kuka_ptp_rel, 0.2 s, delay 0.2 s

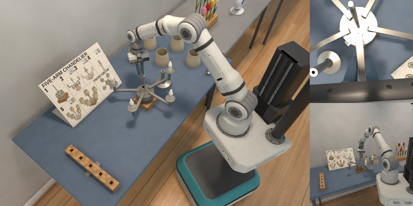R joints 64 41 83 9 68 32, 342 -501 177, 4 25 -97, 98 -18 0, 14. Torso joints 464. Base. Camera 676 426 1157, -25 -56 -79, -90 43 -2

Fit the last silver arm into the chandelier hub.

PTP_REL {A1 0.04, A2 0.16, A3 0.06, A4 0.01, A5 -0.23, A6 -0.08}
GRIP(0.0)
